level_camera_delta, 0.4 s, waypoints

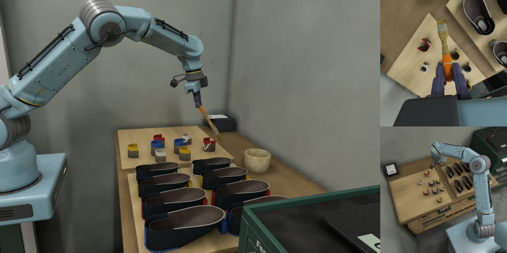R 39 185 954, 21 98 1, -26 6 -96, 16. Camera 416, 1 28 96, 100 -3 0

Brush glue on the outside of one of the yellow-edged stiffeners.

R407497558510556504484
